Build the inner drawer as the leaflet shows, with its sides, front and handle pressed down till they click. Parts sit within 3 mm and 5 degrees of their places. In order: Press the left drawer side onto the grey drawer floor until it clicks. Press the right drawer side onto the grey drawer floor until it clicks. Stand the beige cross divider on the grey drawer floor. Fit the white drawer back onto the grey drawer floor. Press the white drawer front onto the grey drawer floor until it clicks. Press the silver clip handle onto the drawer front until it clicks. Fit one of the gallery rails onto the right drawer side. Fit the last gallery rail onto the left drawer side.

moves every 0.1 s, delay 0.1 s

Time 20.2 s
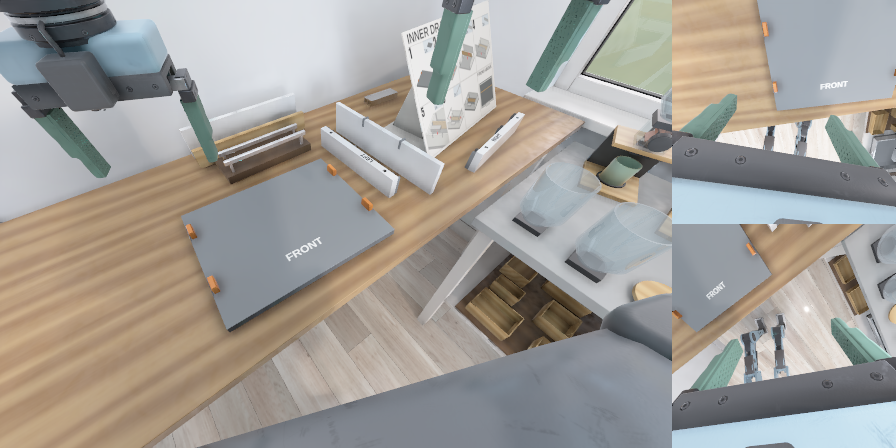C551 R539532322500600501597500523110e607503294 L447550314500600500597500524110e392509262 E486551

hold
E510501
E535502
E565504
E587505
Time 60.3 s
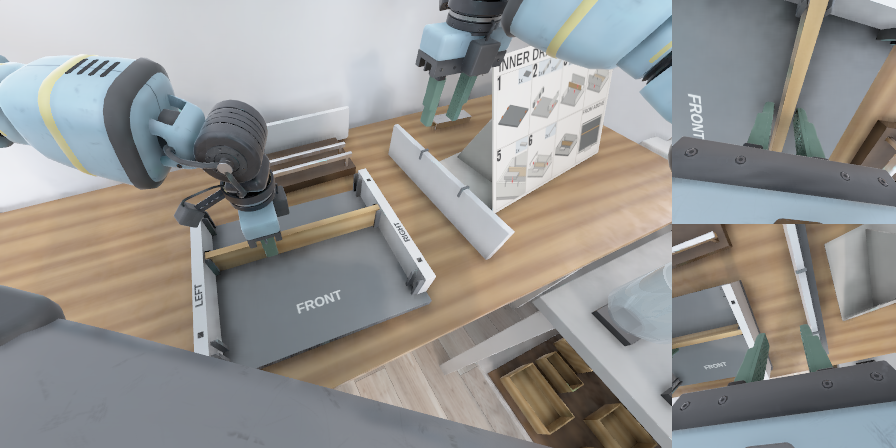C553 R541560353500600501594500534040e576525286 L469600316499600500465500594025e396528305 E513553

L497464515500500501507
L495475535501500501500e500488497
L493485550501499500511
L492489554502499500500
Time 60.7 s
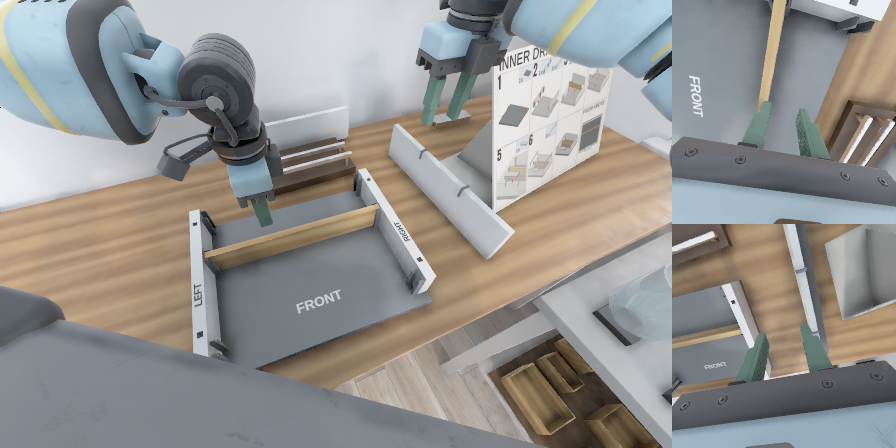C553 R541560352500600500594500534040e576525286 L468586325499600501465499594039e395521304 E513553

L492489554502499501506
L492491554502499501500
L493491555502499501507e518499508
L492492555502499501500e522498509
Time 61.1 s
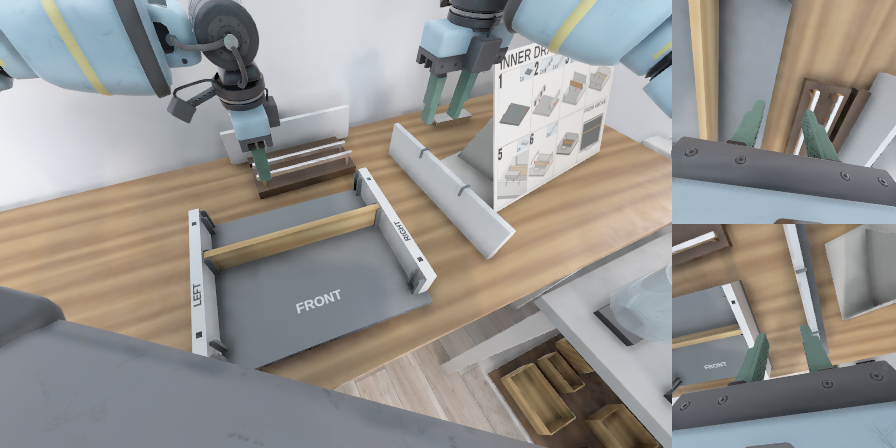C553 R541559352500600501594500534040e575525285 L464581349498600502464497593053e399522306 E513553

L493492555503499501500
L493494555
L493496552502499501500
L493498547502499501500
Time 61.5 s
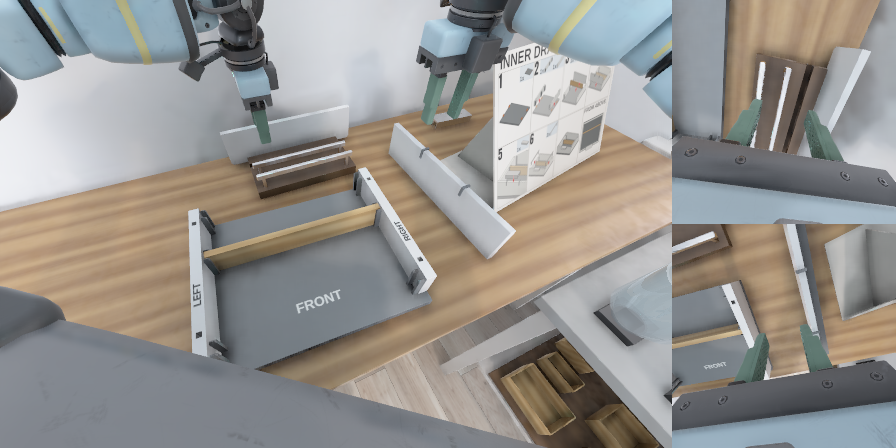C553 R541559352500600501594500534040e575525285 L461578372497600505462495593053e411522310 E513553

L494500542
L496506531502500500500
L498510519
L499507510
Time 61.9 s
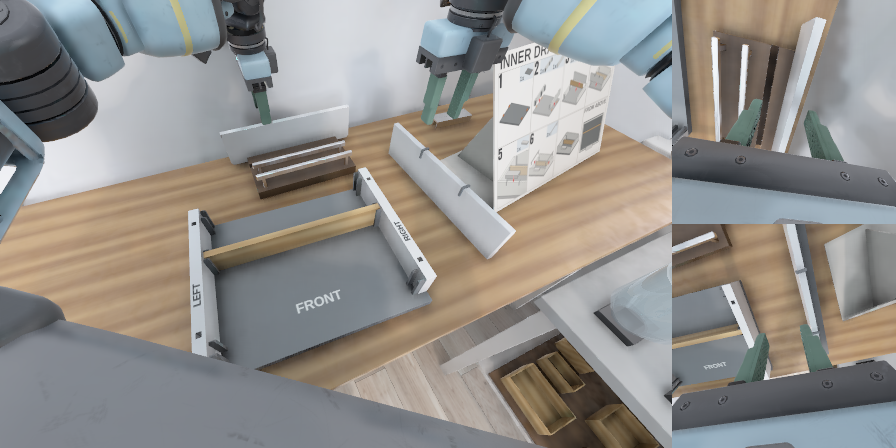C553 R541559352500600501594500534040e575525285 L458579387497600506462493592053e426526314 E513553

hold
hold
hold
L499505500501499501500
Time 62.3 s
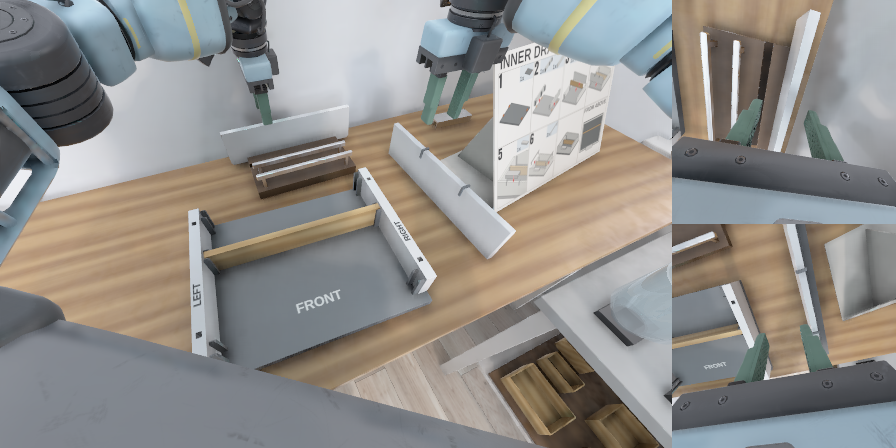C553 R541559352500600501594500534040e575525285 L458580389497600507462492592053e429528315 E513553

L499511500
L499518500
L500522500
L500524500
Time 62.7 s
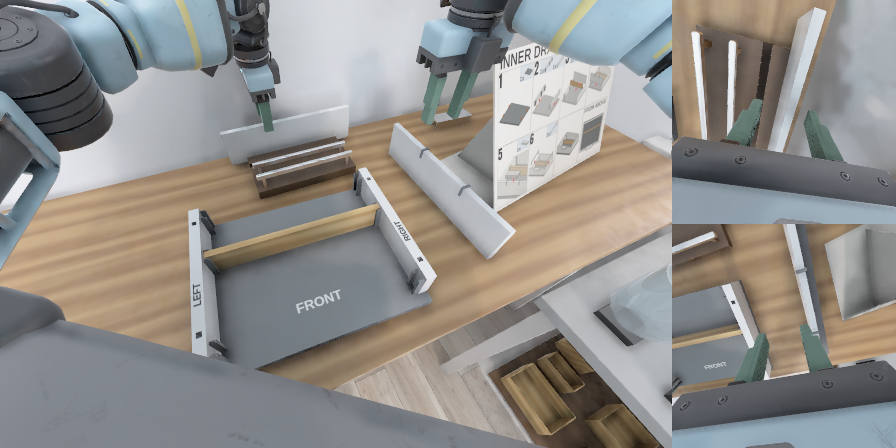C553 R541559352500600501594500534040e575525285 L458585389496600508461491592053e427530315 E513553

L500522500
L500518500
L500514500
L500507500
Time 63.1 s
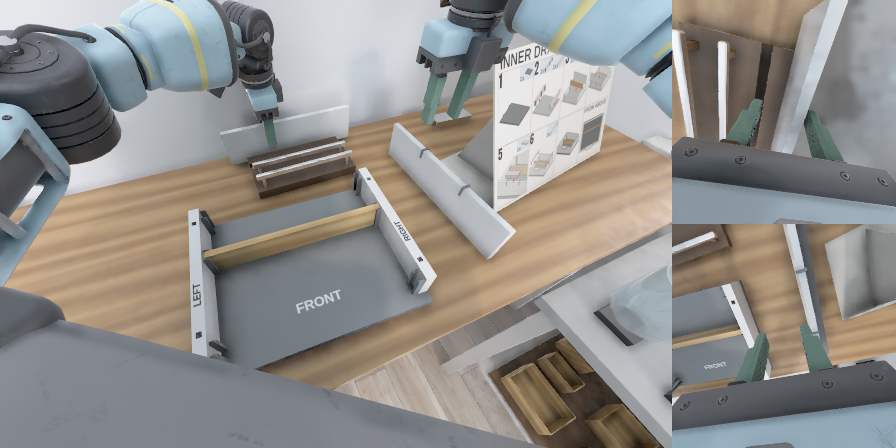C553 R541559352500600501594500534040e575525285 L458594389496600508461491592053e427534316 E513553

hold
L500500500
L500500500501500500460
L500500500500500500460
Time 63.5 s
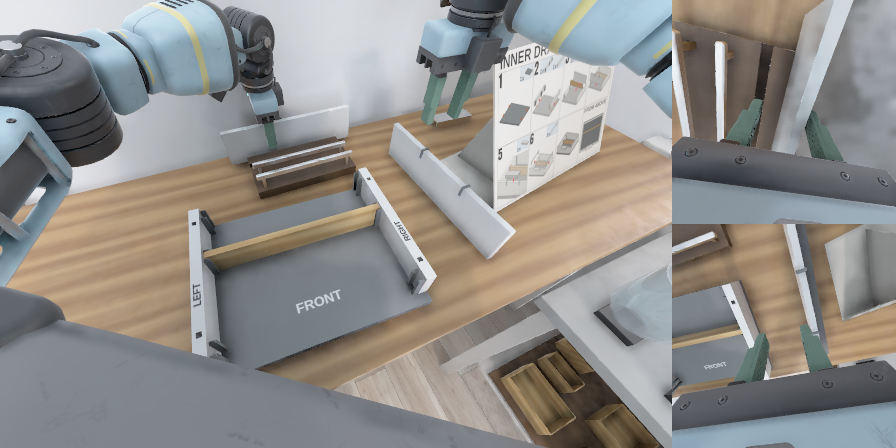C553 R541559352500600501594500534040e575525285 L458595389496600508461491592053e427535316 E513553

L500500500500500500460
hold
L500500500500500500460
L500500500500500500466
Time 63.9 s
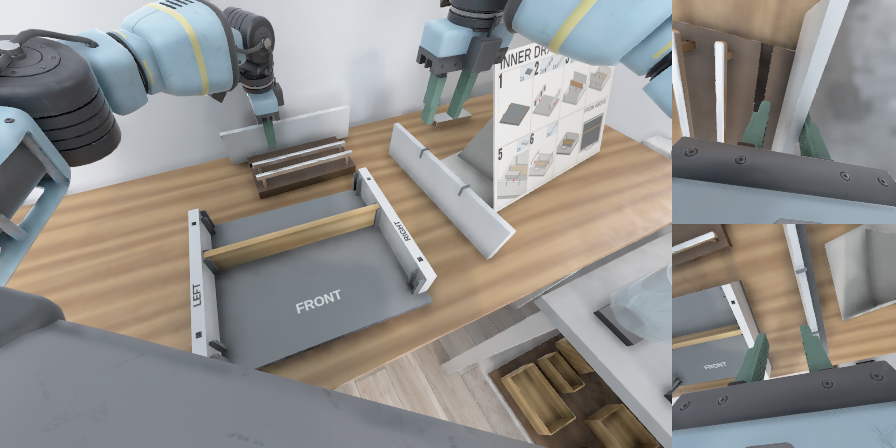C553 R541559352500600501594500534040e575525285 L458595389496600508461491592026e426535316 E513553

L500500500
hold
L501496499
L501490499
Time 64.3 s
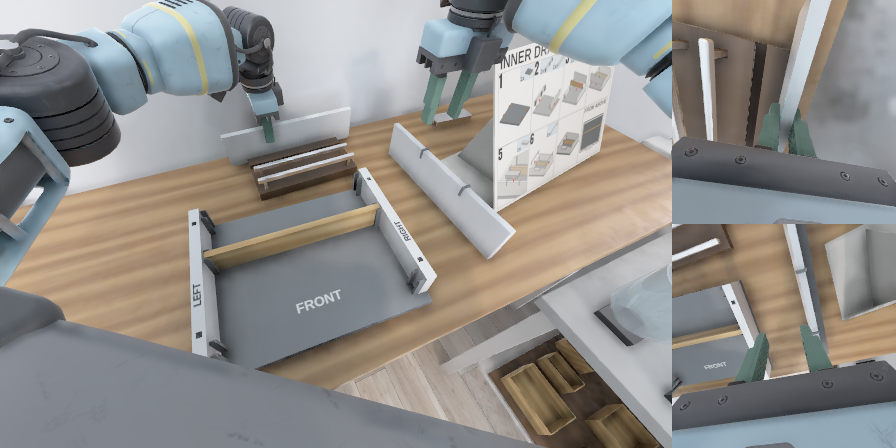C553 R541559352500600501594500534040e575525285 L458595389496600509461490592012e426535316 E513553

L501479500
L501469500
L500467500
L499474500
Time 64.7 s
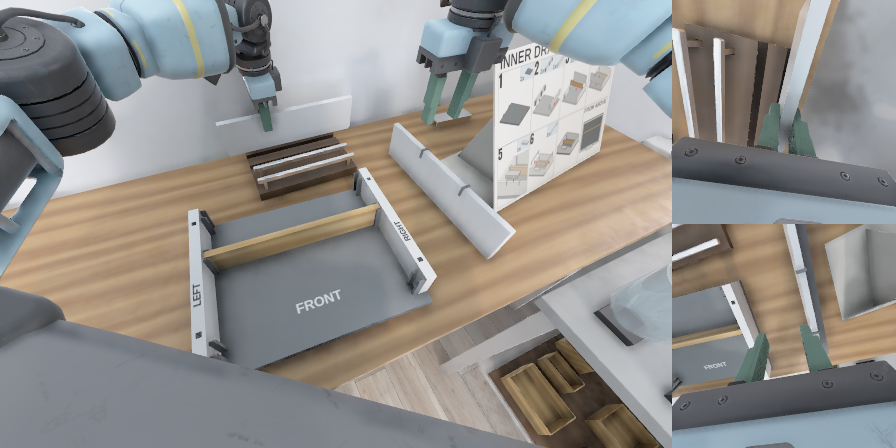C553 R541559352500600501594500534040e575525285 L458586389496600508461491592012e427531315 E513553

L500484501
L500493500
L500498500
hold
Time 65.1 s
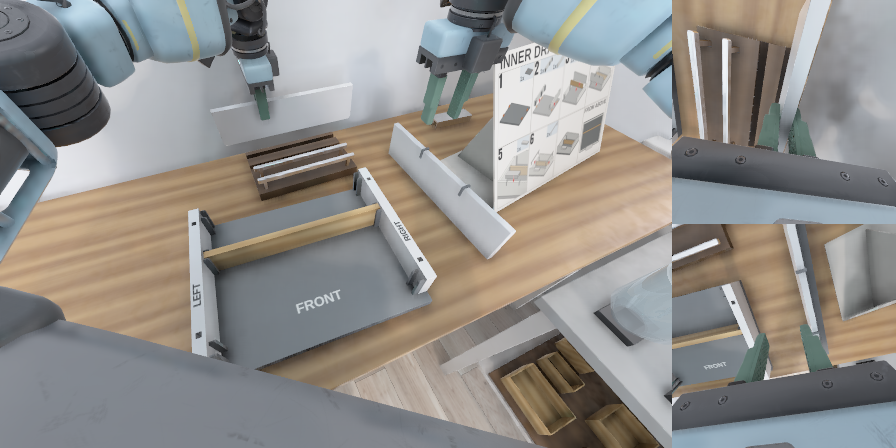C553 R541559352500600500594500534040e575525285 L458580389496600508461491592012e428528315 E513553

hold
L501496493500500499500
L501492484
L501489471499501499500e468484492
L502490459498501498500
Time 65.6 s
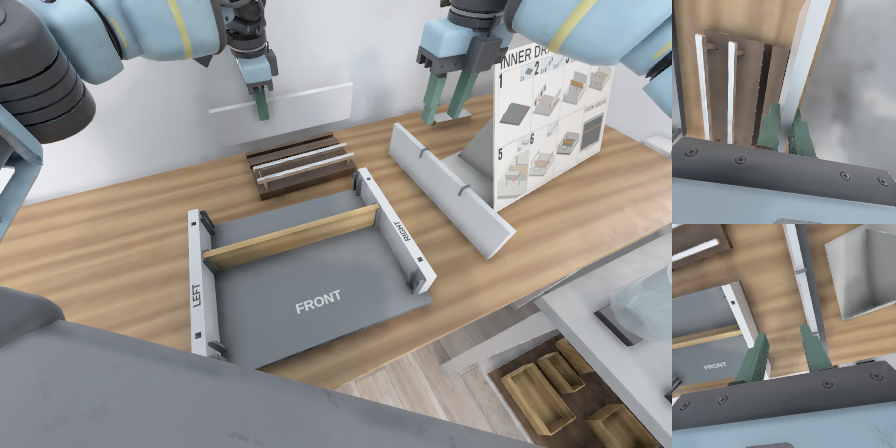C553 R541559352500600500594500534040e575525285 L458579386496600508461491592012e423526314 E513553

L502490451497501498500
L502491447497502498500
L503492446497502499500
L503493445496501499500
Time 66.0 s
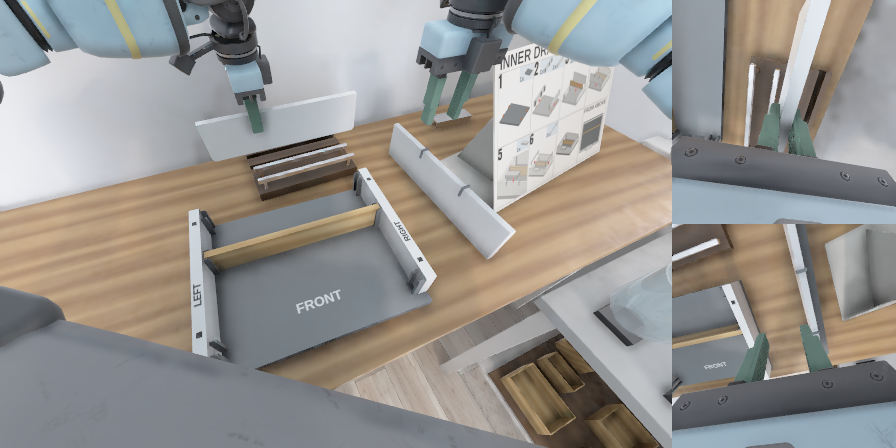C553 R541559352500600500594500534040e576525285 L459575366498600505463494593012e407521309 E513553

L503495445496501498500e474495486
L503498448497502498500e478495487
L502505461e484500491
L502509476498501499500e492503496
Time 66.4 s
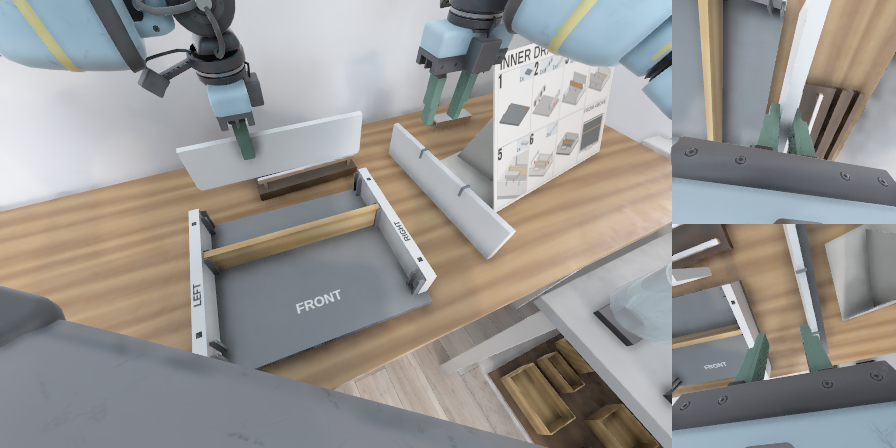C553 R541559352500600500594500534040e575525285 L460574343499600501465499594012e395519303 E513553

L501508490e497503499
L501503497
hold
hold
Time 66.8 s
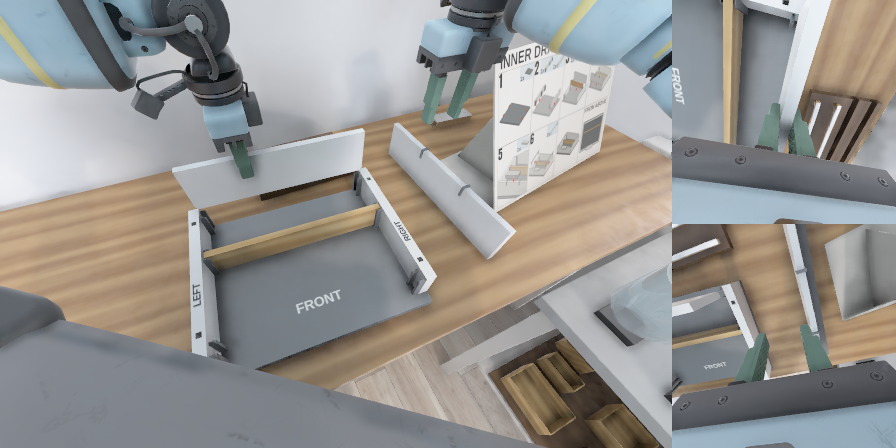C553 R541559352500600501594500534040e575525285 L461576337500600499466501594012e393519301 E513553

L500502500
L500506499
L500508499
L500509500
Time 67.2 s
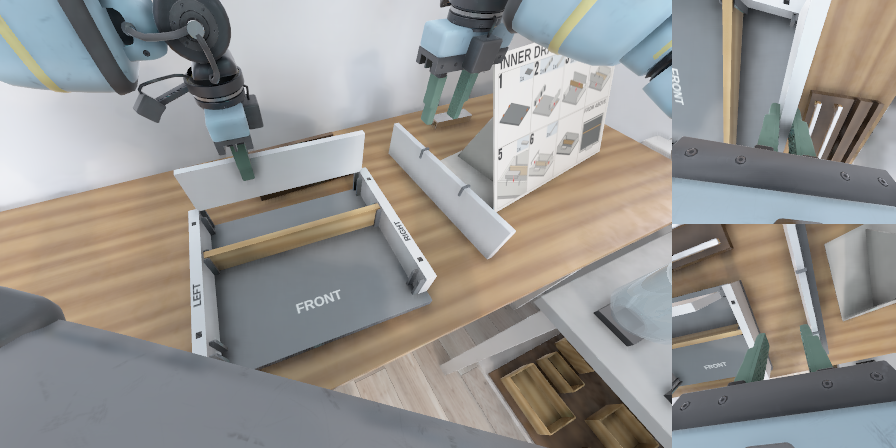C553 R541559352500600501594500534040e575525285 L461578337500600499466501594012e393520302 E513553

L500511500
L500514500
L500518500
L500521500
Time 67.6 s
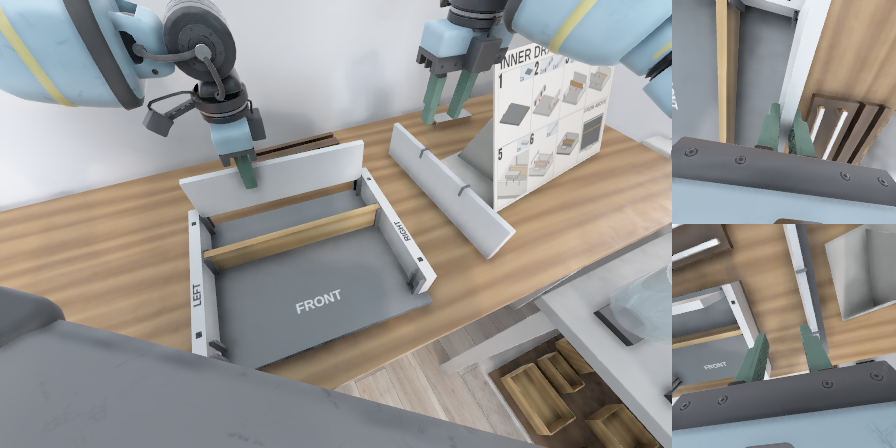C553 R541559352500600501594500534040e575525285 L461583337500600499466501594012e393522302 E513553

L500520500
L501518500
L500514500e501502501
L500510500e501502501
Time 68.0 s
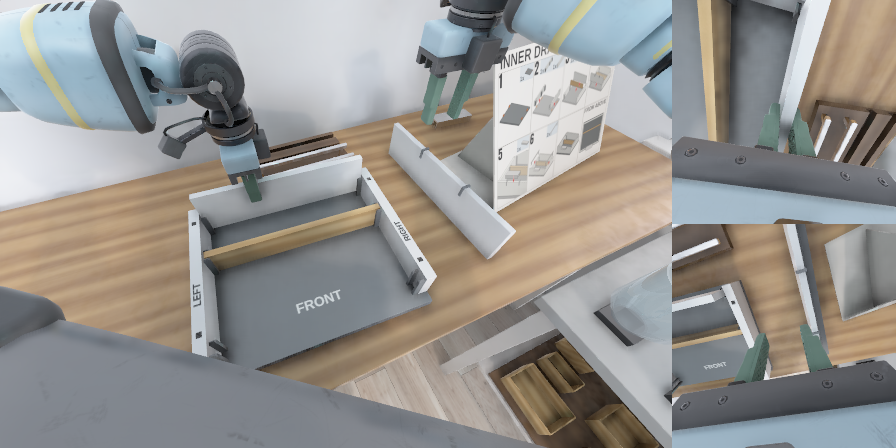C553 R541559352500600501594500534040e575525285 L461592337500600499466501594012e393526303 E513553

L501504500e500500500
Le500500500
hold
hold
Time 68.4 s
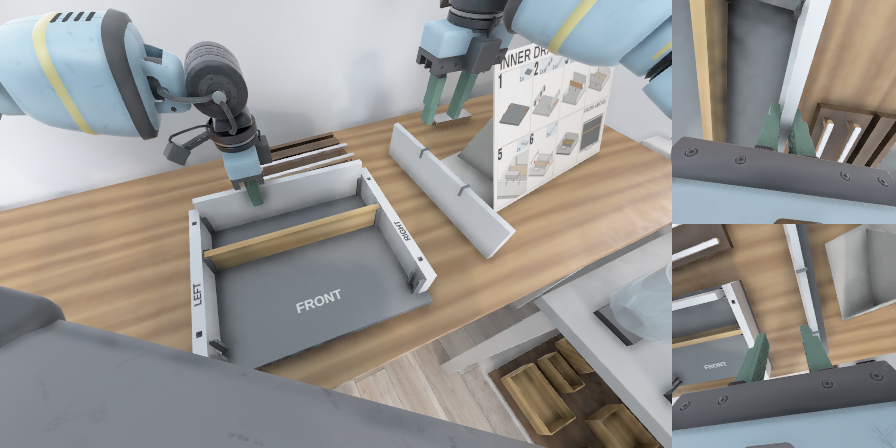C553 R541559352500600501594500534040e575525286 L461594337500600500466500594012e393526304 E513553

R506504499 L500504500500500500516
R513509496500499500495 L500503500
R522520493500498500500 L501496500
R528530490500497500500e536514491 L501484500
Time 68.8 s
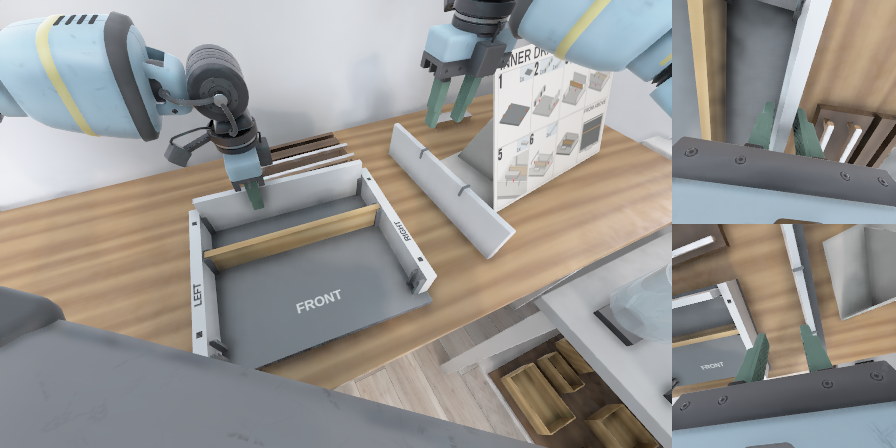C553 R544561351500600501594500535036e579526285 L461595337499600499466500594028e394526304 E513553

R530536489500496500500 L500471500
R526537490500495500500 L500462502
R517531493500496500500 L504461514
R508521497 L508467528
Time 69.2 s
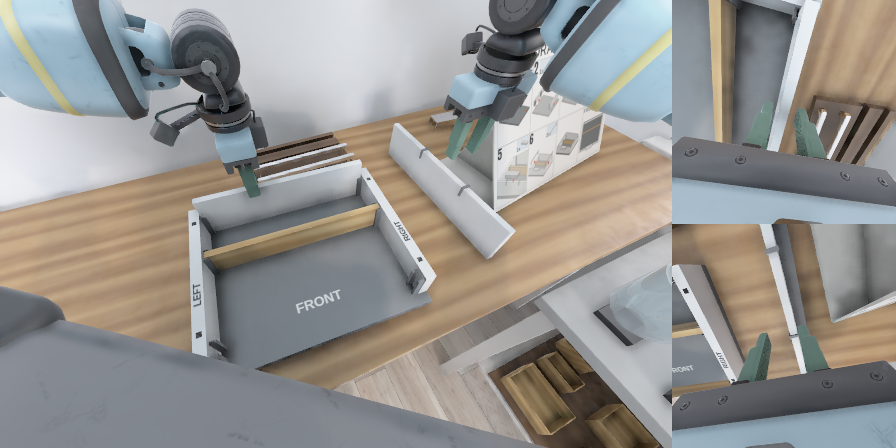C553 R555575348500600501592500540035e594534281 L461583337500600500466500594028e393522303 E513553

R502511500500499500500 L510476538
L511484540
L508498529
L504508515
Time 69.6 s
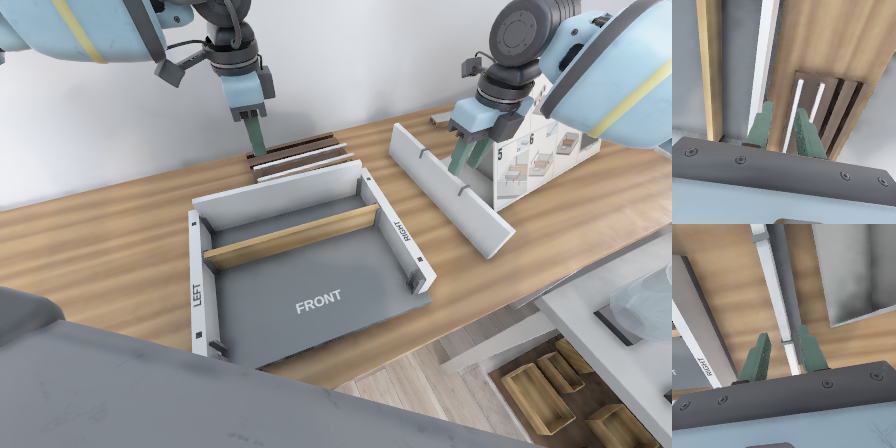C553 R557581347500600501591499542035e596537280 L465572351500600499466501594028e403519307 E513553

L501508506
L500503502
hold
hold
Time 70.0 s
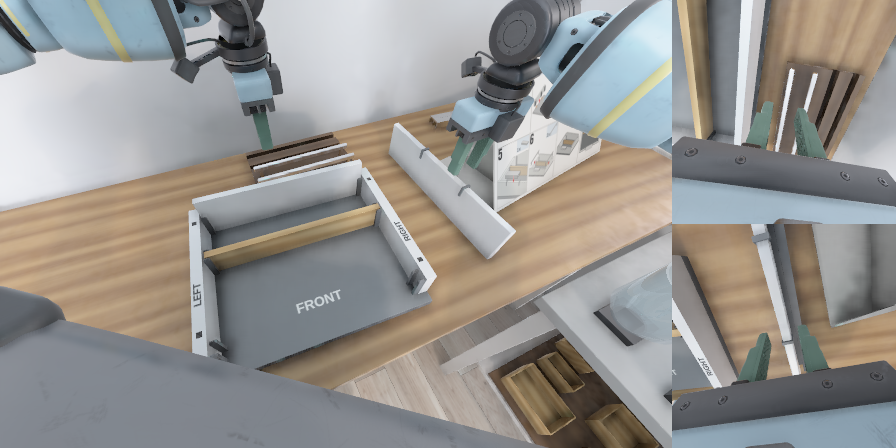C553 R557581347500600501591499542035e596537280 L466574356500600499466500594028e406520308 E513553

R500507500
R500515500
R500522499
R500524499
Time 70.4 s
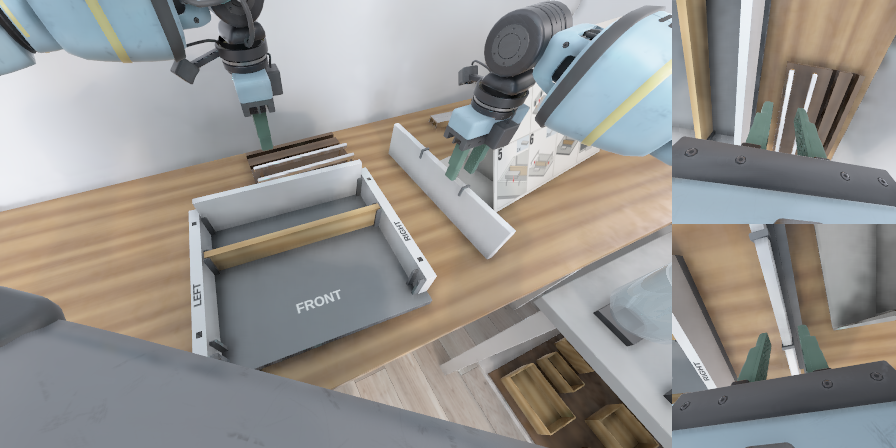C553 R557585347500600501591499542035e596539280 L466574356500600500466500594028e406520308 E513553

R500523500
R501518500
R500510500
R500503500
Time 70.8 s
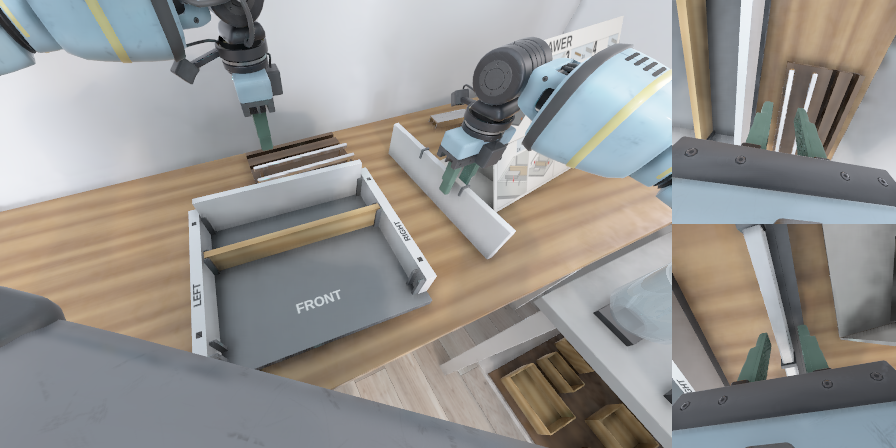C553 R557594347500600501591500542035e597544279 L466574356500600500466500594028e406520308 E513553

hold
R500500500499500500465
hold
R500500500500500500500
hold
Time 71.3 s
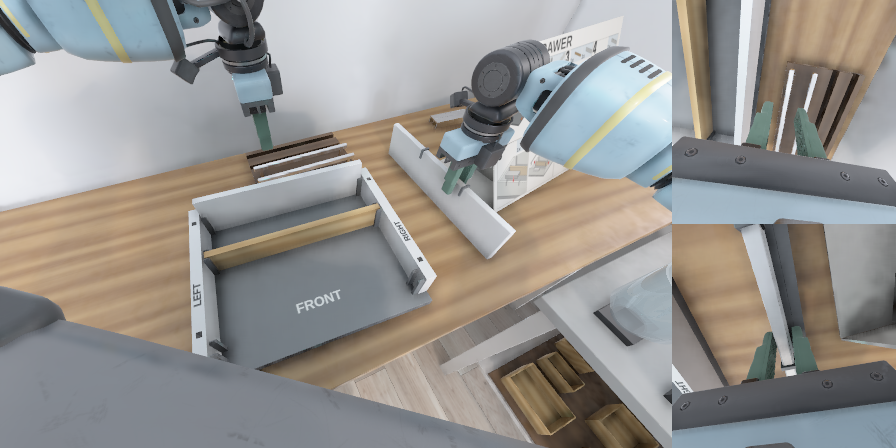C553 R557594347500600500591500542013e596544280 L466574356500600500466500594028e406520308 E513553

R500499500
R500494500
R500487500
R500477501e500485500
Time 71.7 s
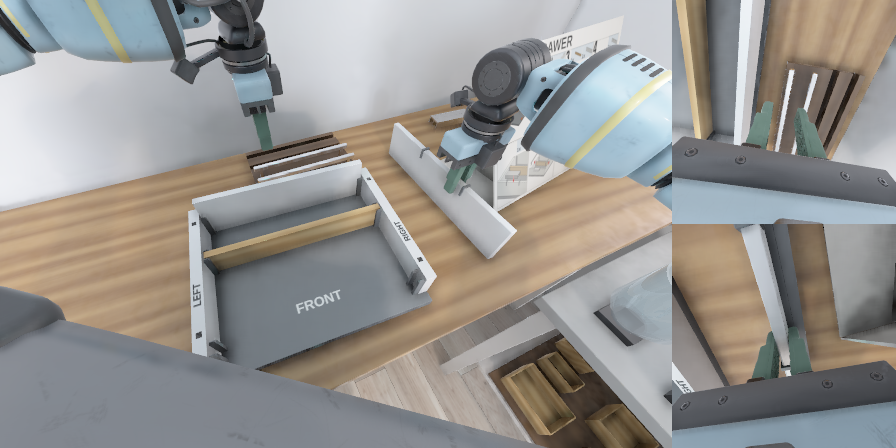C553 R557593347500600500591500542013e596544279 L466574356500600499466500594028e406520308 E513553

R499470501
R500473500
R500482500
R500491500
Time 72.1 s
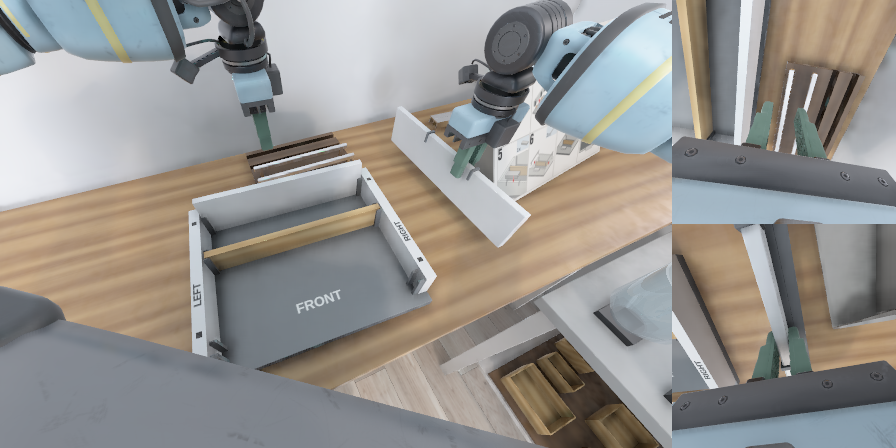C553 R557583347500600500591500542013e596538280 L466574356500600500466500594028e406520308 E513553

hold
hold
hold
R500492500501498500500
R499484499501494500500
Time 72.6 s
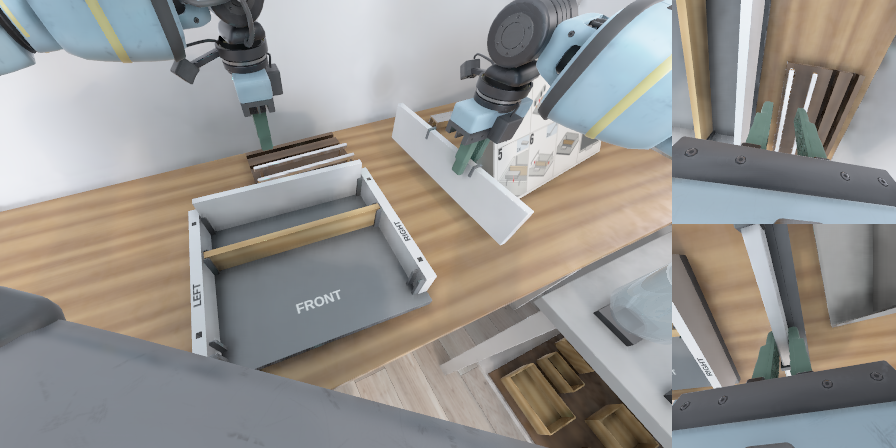C553 R557582347500600500591500542013e596537280 L466574356500600500466500594028e406520308 E513553

R495475494501489501500
R490470488501485500500
R486471482501483500500
R481476476500482500500
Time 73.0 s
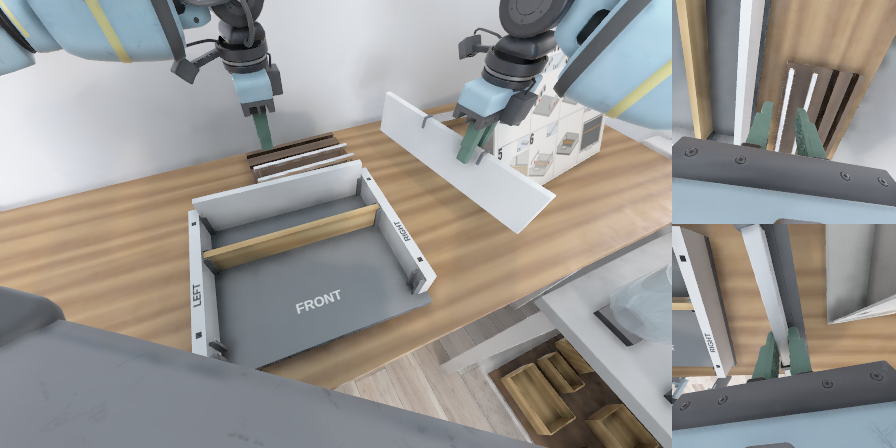C553 R554571343500600501582499558013e596533279 L466574356500600500466500594028e406520308 E513553

R477481470500482500500e507489495
R474485466500482500500e506485494 Le500497499
R471489462500482500500e505484494
R469491460500482501500e503488496
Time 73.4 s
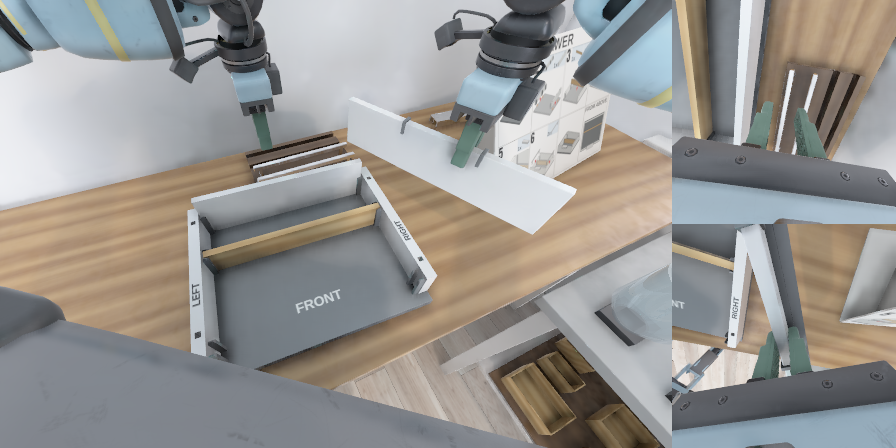C553 R544564329501600501563499578013e599528277 L466574356500600499466500594028e406520308 E513553

R468497458500482501500e500495499
R468498458500482500500e497497501
R467500458500482500500e492498504
R467500459500482501500e490498505
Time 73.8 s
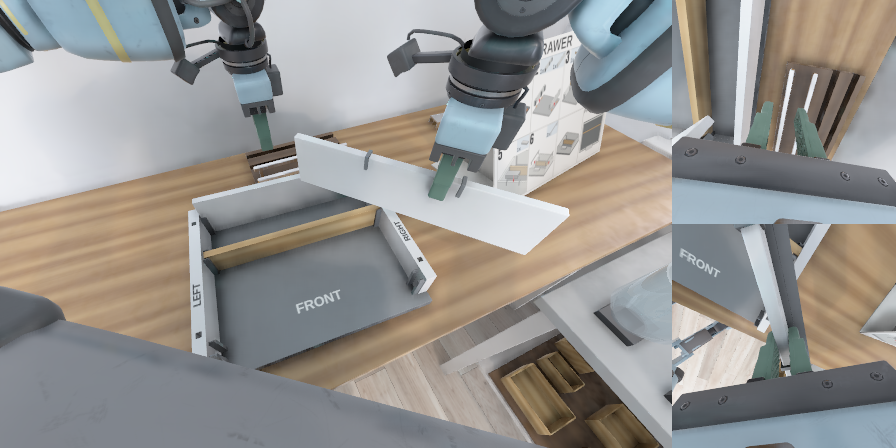C553 R531563311501600501539499592013e599525276 L466574356500600499466500594028e406519308 E513553

R468501460499482501500
R471502463499482500500
R472505466500482500500
R474506470500482501500
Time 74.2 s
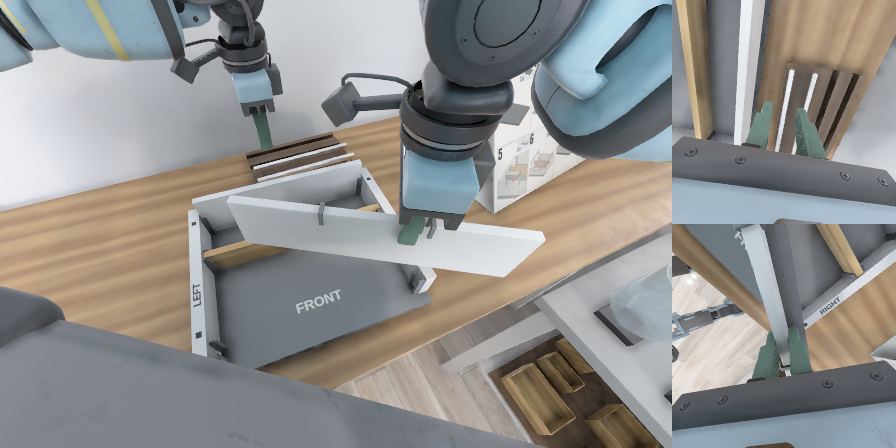C553 R518564295502600500513499599013e593525279 L466574356500600499466500594028e406519308 E513553

R477507474500481501500
R480509479499482501500
R484511485499482501500
R487513490500482500500e489507505
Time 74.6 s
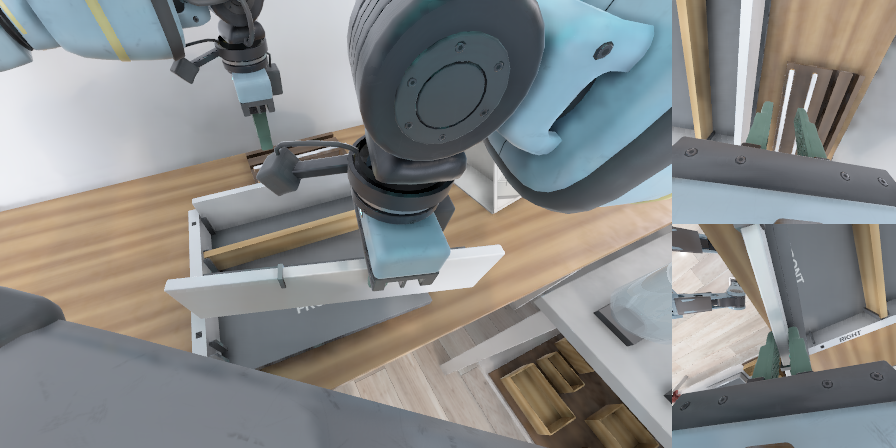C553 R509569284501600500485500599013e586527283 L466574356500600500466500594028e406519308 E513553

R491512495500486500500e492504504
R494509499500490501500
R498504501
hold
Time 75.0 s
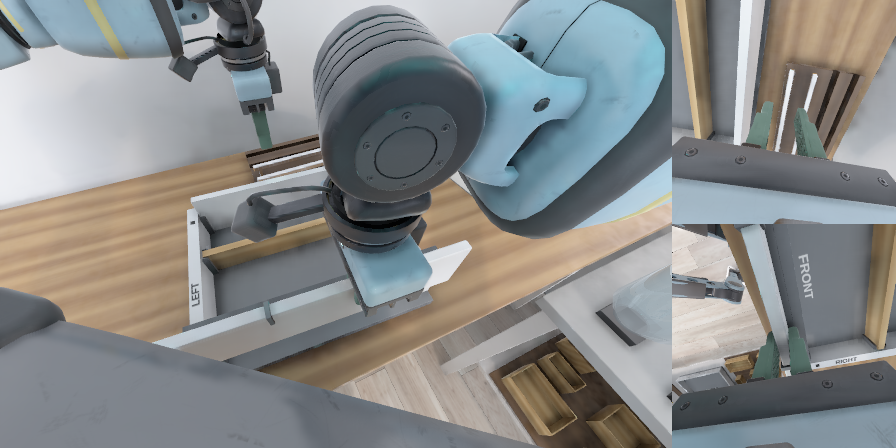C553 R505573282501600500466500594013e582528284 L466573355500600500466500594028e406519308 E513553

hold
R500499499499500500500
hold
hold
R499502500500500501500
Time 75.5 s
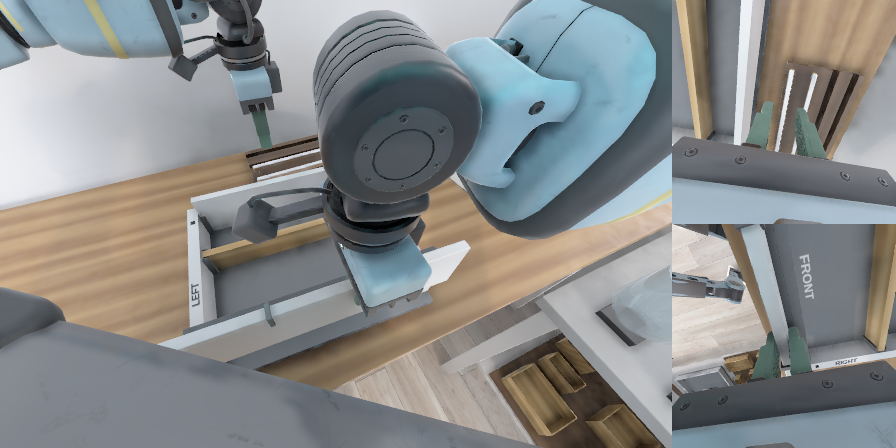C553 R506573282502600500466501594013e582529284 L466573355500600500466500594028e406519308 E513553

R499506499500500502500
R500508499
R500510500
R500514501
